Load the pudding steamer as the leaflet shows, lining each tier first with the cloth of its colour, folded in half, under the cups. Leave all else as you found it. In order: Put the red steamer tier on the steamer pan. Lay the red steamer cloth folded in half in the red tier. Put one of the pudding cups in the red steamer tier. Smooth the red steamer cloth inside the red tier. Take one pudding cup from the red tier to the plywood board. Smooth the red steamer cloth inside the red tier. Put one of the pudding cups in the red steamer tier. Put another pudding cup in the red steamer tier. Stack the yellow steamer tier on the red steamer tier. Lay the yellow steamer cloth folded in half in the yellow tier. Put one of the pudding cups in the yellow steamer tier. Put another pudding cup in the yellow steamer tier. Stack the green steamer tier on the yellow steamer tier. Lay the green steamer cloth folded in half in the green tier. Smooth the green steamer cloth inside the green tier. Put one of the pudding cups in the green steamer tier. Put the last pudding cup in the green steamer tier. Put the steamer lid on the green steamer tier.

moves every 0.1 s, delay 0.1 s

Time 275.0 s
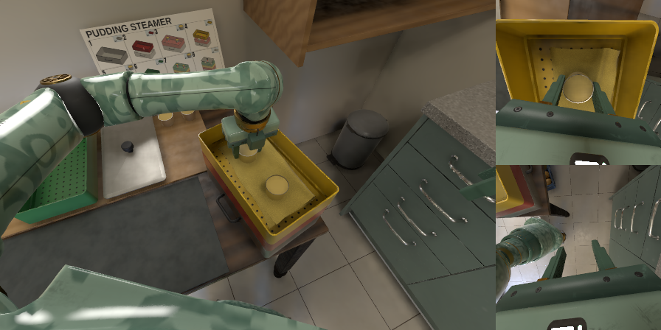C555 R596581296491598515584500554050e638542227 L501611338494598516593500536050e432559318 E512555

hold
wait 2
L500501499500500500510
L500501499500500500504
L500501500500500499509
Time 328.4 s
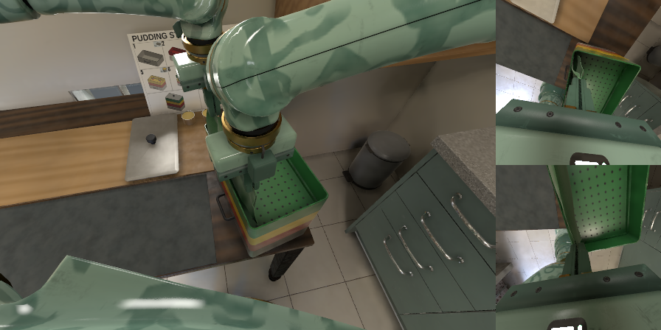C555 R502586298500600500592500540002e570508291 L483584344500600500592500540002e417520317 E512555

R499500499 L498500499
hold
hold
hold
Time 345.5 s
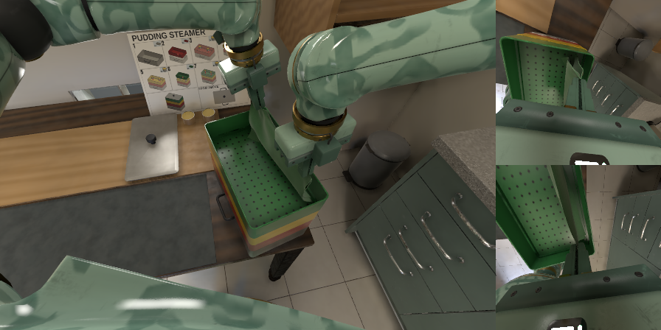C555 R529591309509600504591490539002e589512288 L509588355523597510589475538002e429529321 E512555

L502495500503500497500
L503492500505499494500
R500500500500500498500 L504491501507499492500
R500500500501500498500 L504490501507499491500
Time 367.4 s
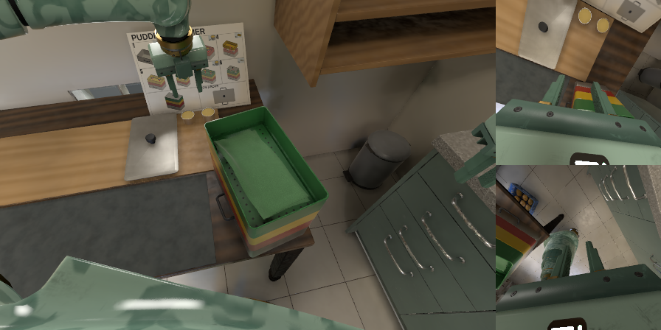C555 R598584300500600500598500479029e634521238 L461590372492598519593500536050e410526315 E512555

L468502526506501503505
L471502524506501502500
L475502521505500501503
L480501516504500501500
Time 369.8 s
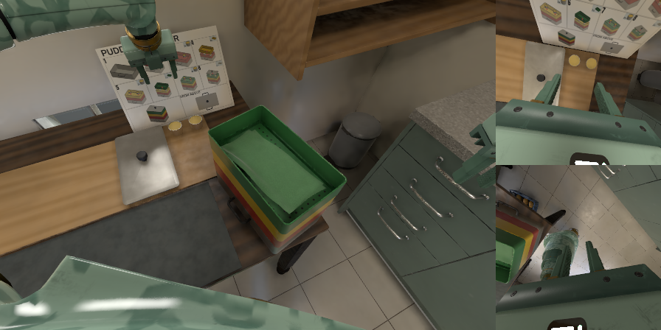C555 R598584300500600500598500479029e634521239 L441593389488594532593500536064e405531313 E512555

R500508500e502514501 L501508500e498516501
R500516500e504527502 L501516500e496530502
R500522500e504531502 L499523500e495533502
R499523500e503529502 L499523501e496531502
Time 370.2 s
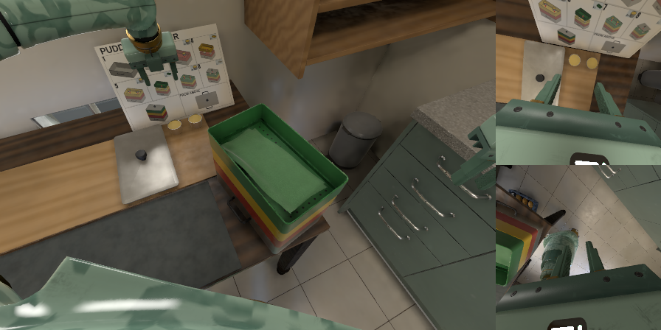C555 R598585300500600500598500479029e635524238 L441594389488594532593500536064e404534313 E512555

R499521499e503527502 L500521500e497528503
R500519499e503526502 L500518499e497526503
R500518500499500500500e503525502 L500518499e497525503
R500518500e502525502 L500518500e497524503
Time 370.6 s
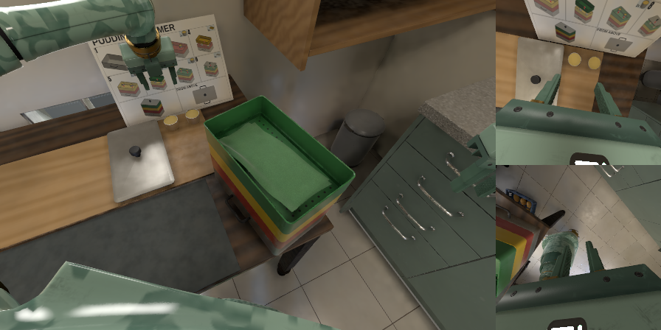C555 R597587297500600500598500479029e636528236 L440595386488594532593500536064e402539311 E512555

R500518500e503526501 L499518500e497525503
R500517499e503525501 L500517499e497525503
R499517499e503525500 L500516499e497525503
R499515499e503525500 L499514499e496525503
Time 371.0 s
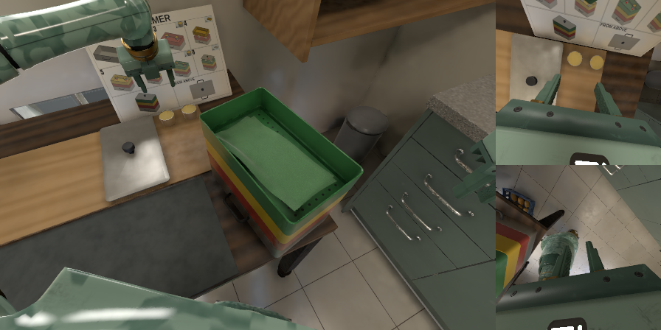C555 R596586294500600499598500479029e636531234 L440595383488594532593500536064e400541309 E512555

R500509499501500500500e503522500 L499508500e496521502
Re502513499 L500501500e498512501
L500498499
hold
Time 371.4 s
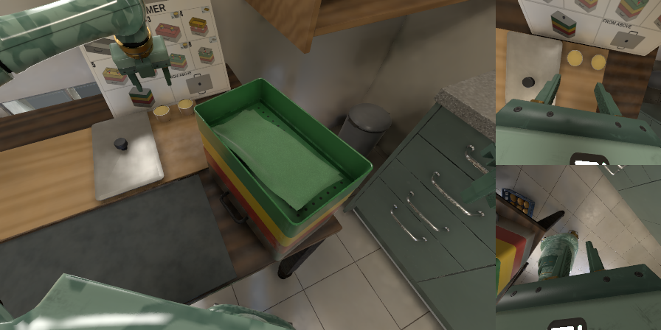C555 R596583290500600500598500479029e637532231 L439592380488594532593500536064e398543307 E512555

hold
hold
L498507503
L495514507
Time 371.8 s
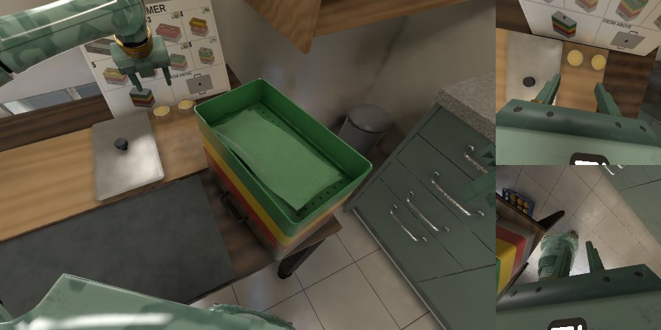C555 R596584290500600500598500479029e637532231 L439592380488594532593500536064e398543307 E512555

L492522512
L491528515501501500500
L490531516
L489530516
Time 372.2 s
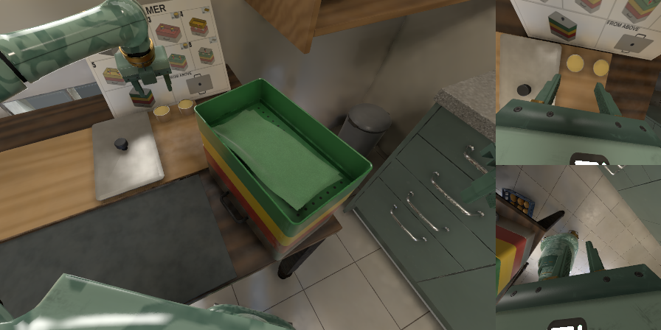C555 R596584290500600500598500479029e637532231 L436601385488594532594500535064e400547308 E512555

L490528515
L491524513
L493518510
L496512507
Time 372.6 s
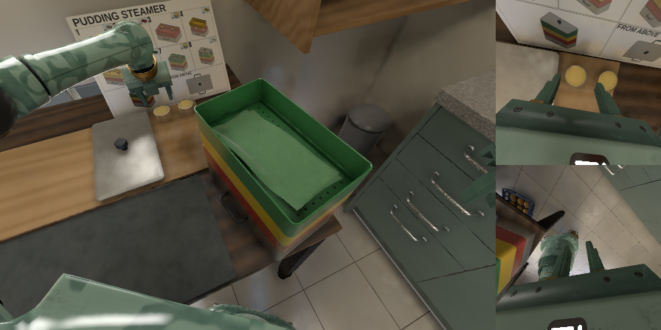C555 R596584290500600500598500479029e637532231 L431614391488594532594500535064e405553310 E512555

L498506503
hold
L500500500
hold
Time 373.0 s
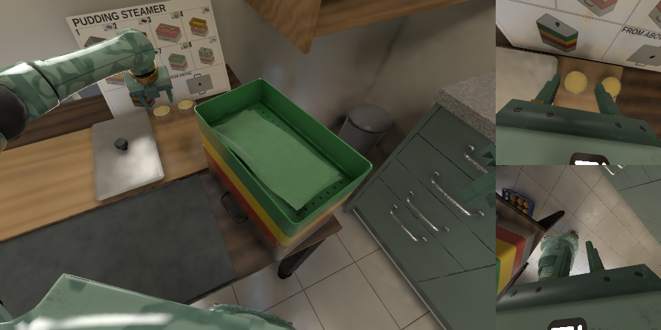C555 R596584290500600500598500479029e637532231 L430618393488594532594500535064e407555310 E512555

hold
L499504500
L499509500
L500514500
L500517499
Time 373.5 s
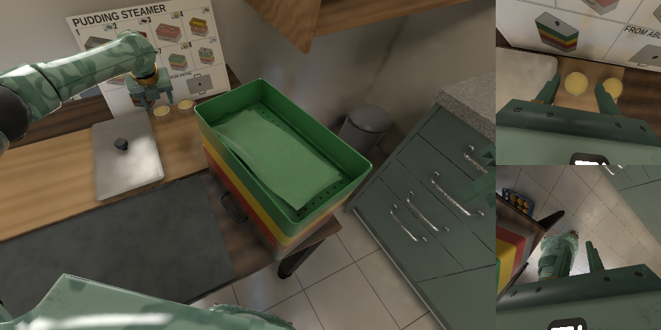C555 R596584290500600500598500479029e637532231 L430620394488594532594500535064e407556310 E512555

L499517500
L499515500
L500512500
L500508499
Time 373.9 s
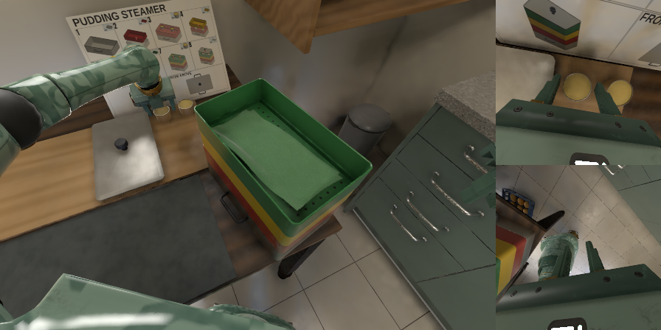C555 R596584290500600500598500479029e637532231 L430627394488594532594500535064e410559310 E512555

L499504499
hold
hold
L500499500500500500488
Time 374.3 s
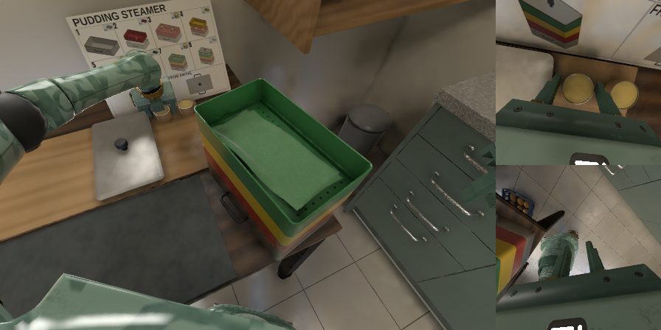C555 R596584290500600500598500479029e637532231 L430630394488594532594500535064e410560310 E512555

hold
hold
hold
L501500499500500500489
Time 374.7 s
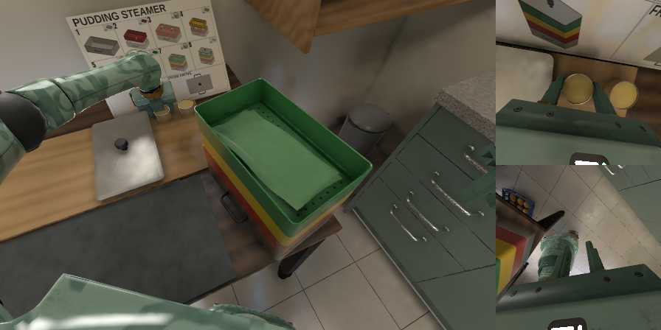C555 R596584290500600500598500479029e637532231 L430630394488594532594500535052e410560310 E512555

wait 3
L500500500500500500491
hold
hold
L500491499
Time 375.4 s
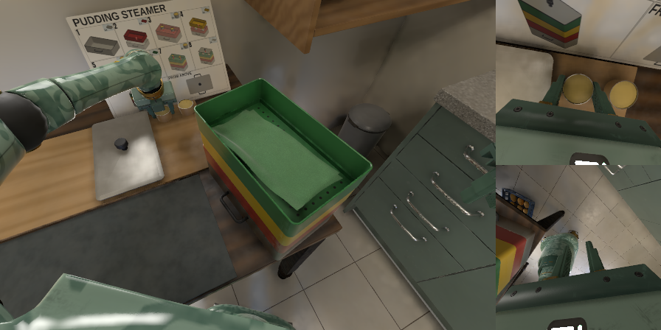C555 R596584290500600500598500479029e637532231 L430630394488594532594500535050e410560310 E512555

L500480498
L501468498e490483499
R500499499 L503461496
L508461493
